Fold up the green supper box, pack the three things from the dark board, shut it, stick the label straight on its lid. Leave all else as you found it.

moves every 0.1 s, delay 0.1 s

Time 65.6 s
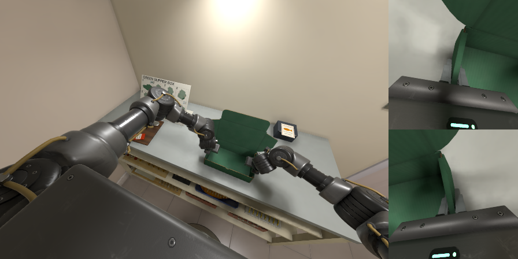C547 R588673342519590540591500458010e620599273 L530673371519590540591500458010e469572356

R503519506 L503521504502501499500
R504519506 L503520505
R504518507504500498500 L503520505
hold
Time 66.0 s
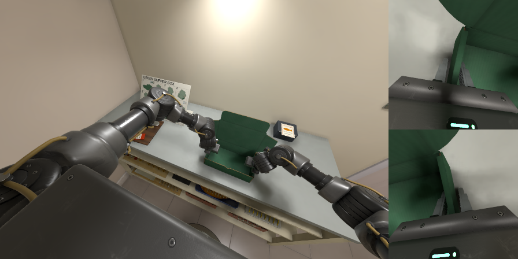C547 R588673342517591538590500457026e619599273 L530673371518591537591499457026e469573356

L503519506
hold
hold
R504498505505500497514 L501498504506500497514e496497502
R504479503505499498500 L498477502505500497500e491480507
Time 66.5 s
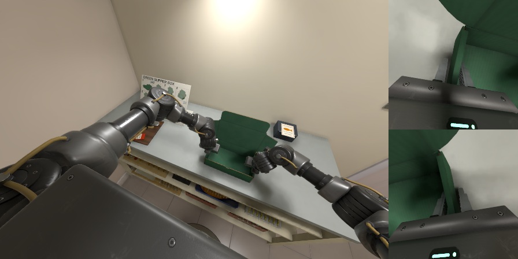C547 R588673342517591537591500457026e619599273 L530673371518591536590499457026e469572356

R502460500505498500500e517482498 L495458497503501496500e482469510
R499449492504498503500e521467502 L491448487500502495500e476465510
R493451479503498504500e522460504 L485454473499502496500
R488460471501498503500e519459506 L481467463499501497500
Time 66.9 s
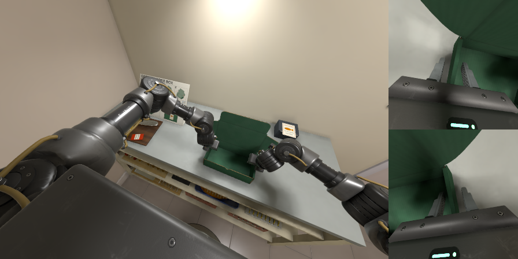C547 R587662338515590540591503459040e622592269 L526661366522591537590496457040e461562355

R485471465500499502500e513459509 L480480457
R485480464e505460513 L479488454
R489489472e502472510 L477491450
Re499487506 L477491450
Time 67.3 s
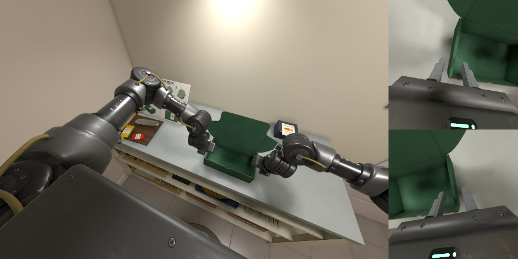C547 R582649327511590542592507461040e628577274 L520651352525590536589493456040e458556358

L484493464
hold
hold
hold
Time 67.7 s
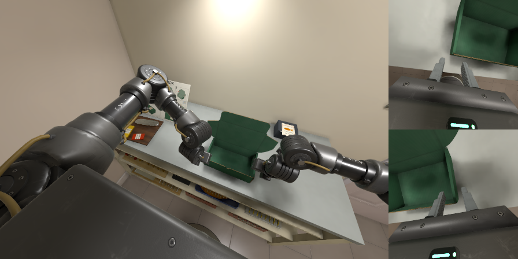C547 R581647324512590542592506460040e628574276 L513648339525590536589493456040e465554357

hold
hold
L500500498
R500500498 L499500497
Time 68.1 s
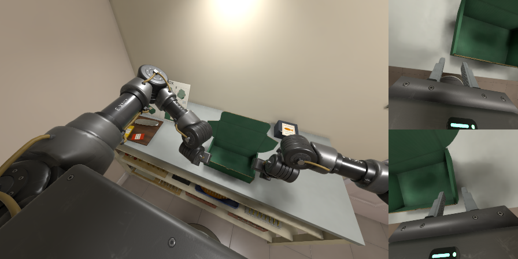C547 R581647324512590541592506461040e628574275 L513648339524590536589493456040e465554357

R499500498 L498500497
R499500498 L498500497
hold
hold
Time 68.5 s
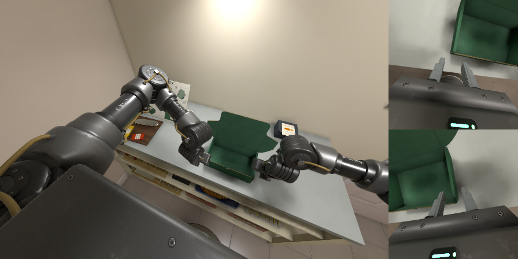C547 R580647323511590541592506461040e628574275 L513648338524590536589493456040e465554357

hold
hold
B504500496
L500500500 B515500483
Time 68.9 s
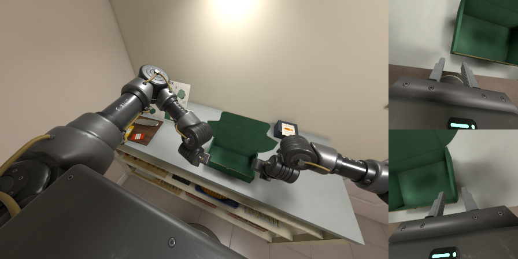C547 R580647323511590541592506461040e628574275 L513648338524590536589493456040e466554357

L501500501 B531499465
R503503502 B543498451
L506503505499501501500 B545498450
B536499461
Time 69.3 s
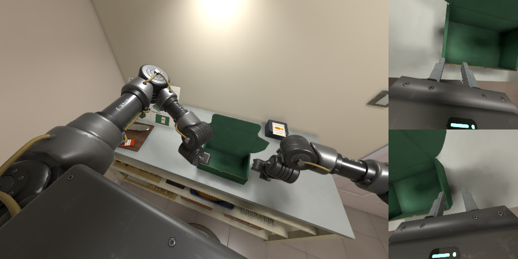C547 R581647324512590542592506460040e630574277 L514647338525590536589493456040e467554358

B519499479
hold
L491496489
R491494489
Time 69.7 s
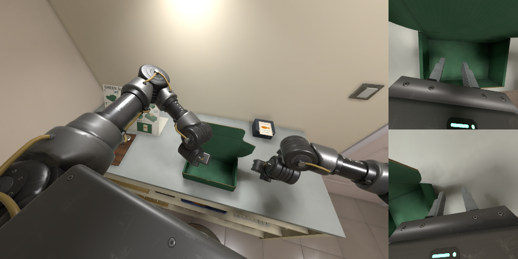C548 R579649319511591540592507460040e624574269 L511649334523591534589494455040e462554350

hold
L502500500500499500500
hold
hold
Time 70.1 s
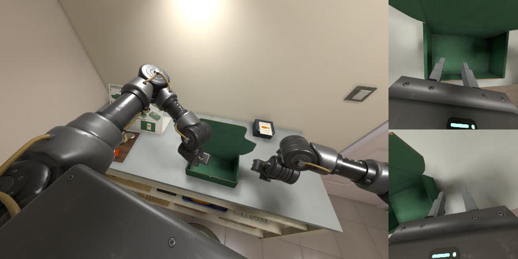C547 R581647324512590542592506461040e629574278 L513647339525590536589493455040e466555360

hold
hold
hold
hold
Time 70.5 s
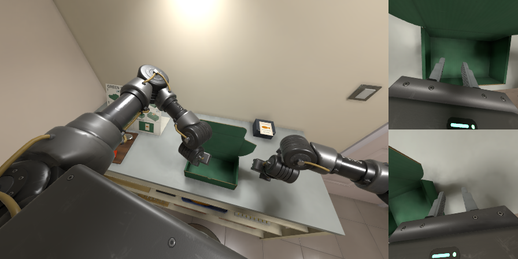C547 R580648323511590541592506461040e628574274 L513648337524591535589493456040e465554356

R501498502497505505484e502487502 L480504510499502501535
R500495504494510511500e505475502 L459506519499505502500
R498490503492514514500e507466502 L442505523498509503500
R494487500492514514500e508468500 L438502521498512504500
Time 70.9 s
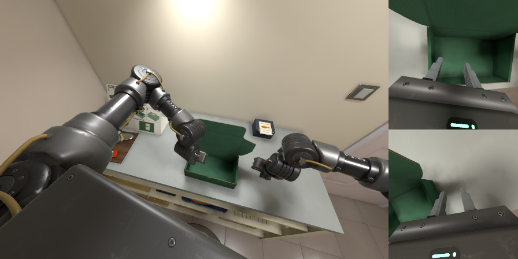C547 R580647323508592538589510455027e628570276 L506649340524591534588494453057e453555358

R495487499492514514500e508477497 L439500521498514505500
R498489499492514515500 L442500522498515506500
R500490500492514515500 L445500524498516506500
R500490501492514514500 L445500525498515506500
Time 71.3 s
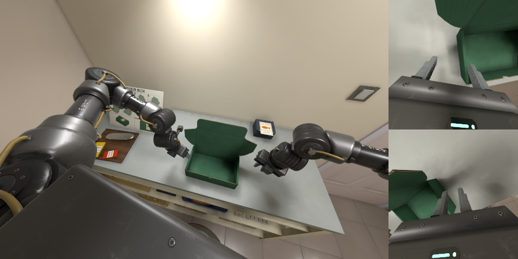C547 R580642324497596527576520438024e633561275 L485649349523593528580498440075e419556355

R497489502492514514500 L443500524498515505500
R496488502492514514500 L442500523498515505500e446492469
R496488501493514514500 L442500522497515506500e456492472
R498488501493514514500 L443499523498515506500e464490474
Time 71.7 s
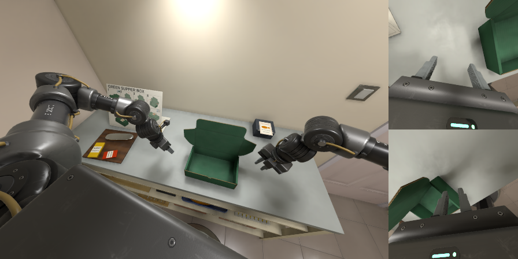C547 R579638324483597519559525423024e635560272 L463649358521595521566501425075e393554343

R499489501492515515500 L443500524498515506500
R499489502492514515500 L443499524498515506500
R497489502492514514500 L442500523497515506500
R497488502492514514500 L441500524498515506500
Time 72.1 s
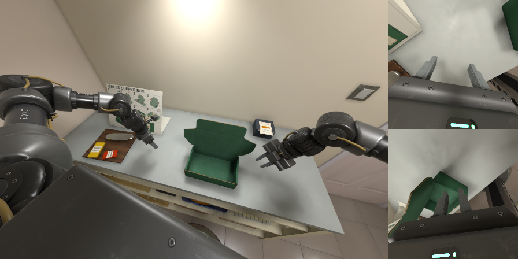C547 R577634325468594514538526411024e637561269 L441649367518597514550503414075e380551334

R497487503492514514500 L442500524498515506500
R498487503492514514500 L442500524498515506500
R498488502492514514500 L442500523498515507500
R498488503493514515500 L442500523498516507500
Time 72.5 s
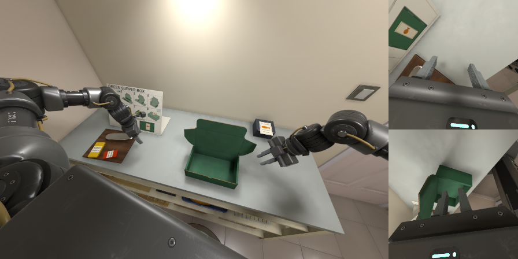C547 R577628326453587512514520403024e640563265 L416649377512599507530503405075e376550329

R496487507493514515500 L442500524498516507500
R495486512492514514500 L442500524498515506500
R493484523492514514500 L442503523498514506500
R491483533492514514500 L443508523498513505500
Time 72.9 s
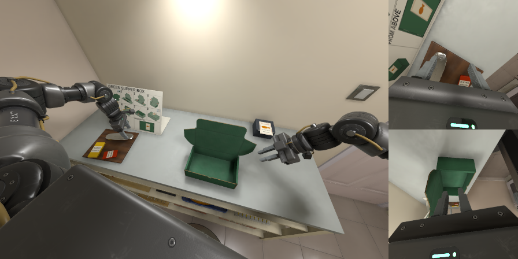C547 R575624328441580513495513401024e641565263 L397649384506600503513502401075e378550331

R488482543492514515500 L447518522499510504500
R487483546493513514500 L452525520499507504500
R491488534495509509500 L468521513500504503500
hold
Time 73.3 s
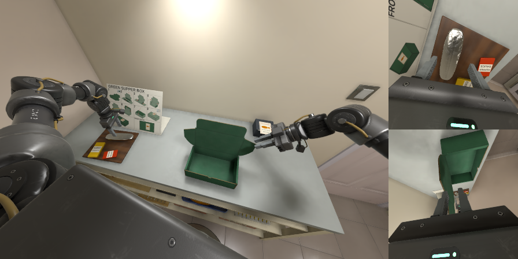C547 R571617342430569517476499403024e635566270 L377654392501600500499500400075e386555338

hold
R501499497501501500500
L501498499
hold
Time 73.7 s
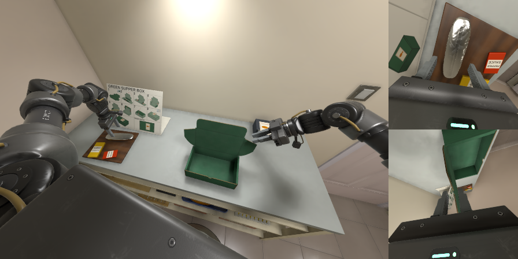C547 R570616346428567518473497404024e633566273 L373657394500600500498500400075e388558340

hold
hold
hold
R501500500 L500500500
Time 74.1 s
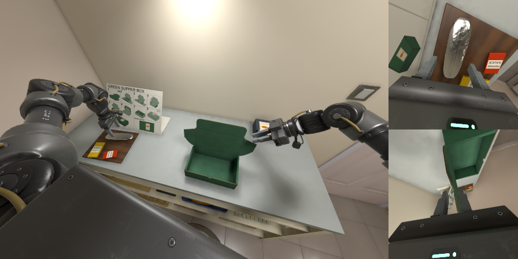C547 R570616346428567519472497404024e634567272 L374657394500600500498500400075e389558339

R501500501 L500500501
hold
hold
hold
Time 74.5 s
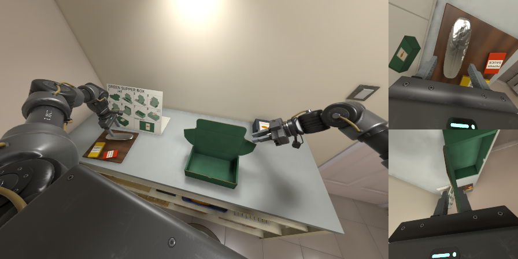C547 R571616347428567519472497404024e633566273 L373657394500600500498500400075e389558340

hold
L500518498500500500497
L500535497500499500500
L500542497
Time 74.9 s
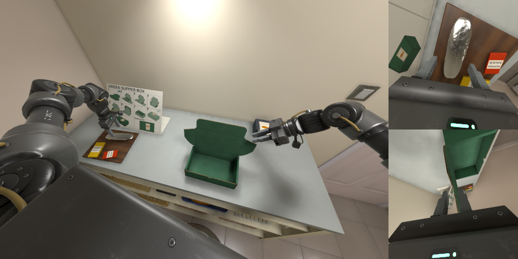C547 R571616347428567519472497404024e633566273 L373661394500600500498500400072e391562341

L500533500500500500497
L500519500
L500507499500500500497
hold
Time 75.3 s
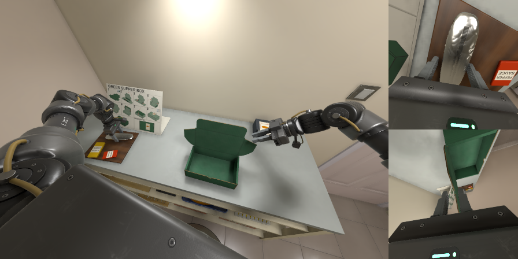C547 R571616347428567519472497404024e633566272 L374672393500600499498499400069e395569342

L500499500501500500497
hold
L500500500500500500497
hold
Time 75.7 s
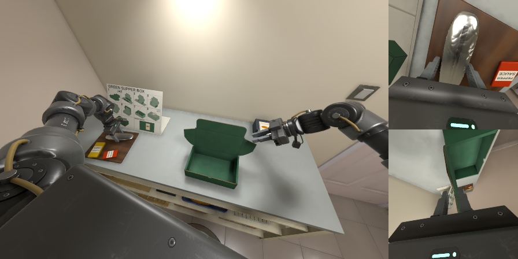C547 R571616347428567519472497404024e633566273 L373672394500600500498500400063e394569342

L501500500500500500497
L500499500
L500499500500500500497
hold
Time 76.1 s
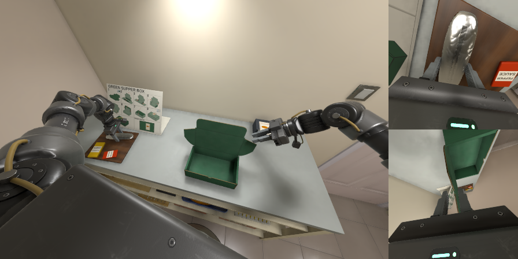C547 R571616347428567519472497404024e633566273 L373672393500600500498500400057e394569342

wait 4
L501498500
hold
hold
hold
L501480499
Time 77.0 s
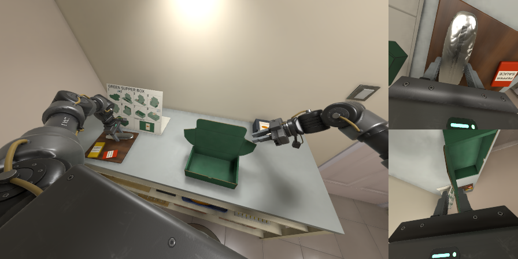C547 R571616347428567519472497404024e633566272 L374672394500600500498500400056e395569342

L504461498
L514448495
L526451489
L538460483500501500500
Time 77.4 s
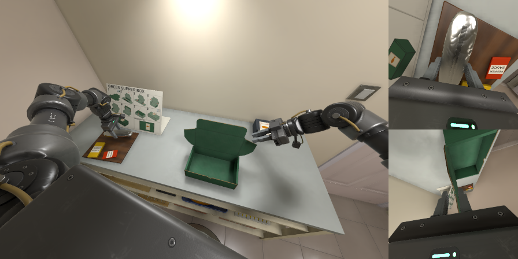C547 R571616347428567519472497404024e633566272 L375661393500600500498500400056e389559339

L546471479500502500500
L552484476500503500500
L556493474500503499500
L557498472499503499500e498495499
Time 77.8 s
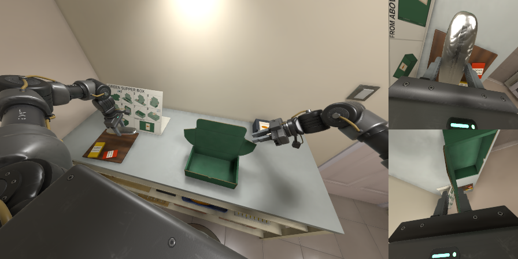C547 R571616347428567519472497404024e633566273 L391649386499600501496501400056e380550333

L557500471499503500500
L558499471499503500500
L558500471500503500500
L558500472500503499500
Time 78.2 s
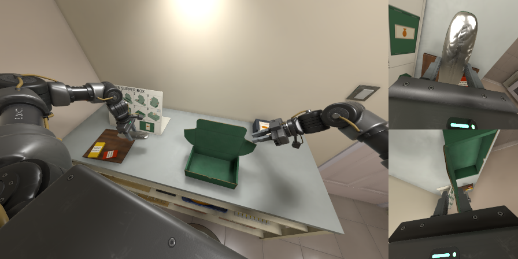C547 R571616347428567519472497404024e633566273 L413649376499600500492500400056e381549334

L558500473500503499500
L557500474499503499500e527498522
L558499475499503500500
L559499475499503500500
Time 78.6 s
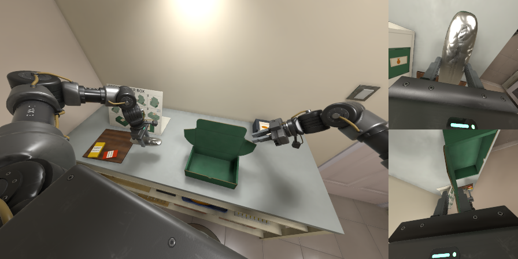C547 R571616347428567519472497404024e633567272 L434649366500600501488501401056e388550340

L559499476500503500500
L560499477500504499500
L560499478500504499500e552501524
L560499479500503500500e559499523
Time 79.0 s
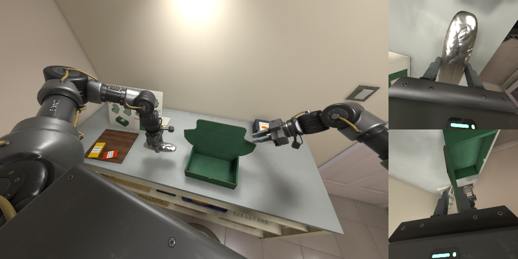C547 R571617347428567519472497404024e633567272 L456650357500600500484500401056e404551349

L560499480500503500500
L561499481500503500500
L562500481500503500500
L562499482500503500500
